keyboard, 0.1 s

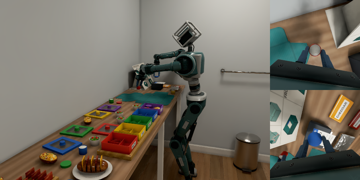R 242 405 2484, 0 100 -1, 97 1 24, 47. L 38 482 2311, -22 94 27, 77 0 64, 40. Base. Camera 553, 0 23 97, 100 1 0

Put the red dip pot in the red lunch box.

R> x9 L> d5 r8 s27 e1 x1
